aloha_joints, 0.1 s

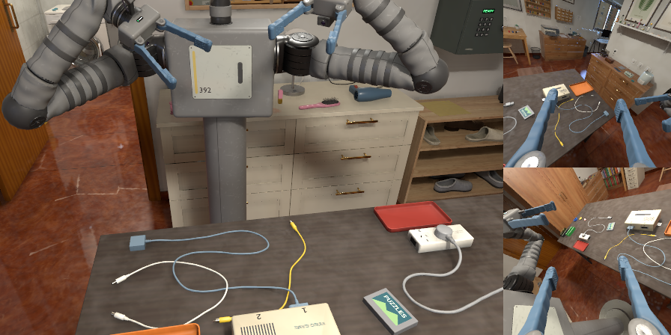R joints 71 42 -19 141 -111 100 23, 340 -59 393, 30 81 -51, 75 -53 -40, 124. L joints 79 61 -16 142 -123 104 19, 398 183 462, 76 -52 -38, -53 -84 10, 117. Camera 1203 58 634, -86 3 -52, 3 100 1
[1.374, 1.061, -0.278, 2.485, -2.146, 1.808, 0.327, 0.95, 1.236, 0.725, -0.339, 2.466, -1.935, 1.753, 0.409, 1.00]

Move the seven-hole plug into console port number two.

[1.330, 1.060, -0.368, 2.505, -2.243, 1.803, 0.366, 0.85, 1.236, 0.725, -0.339, 2.465, -1.935, 1.753, 0.409, 1.00]
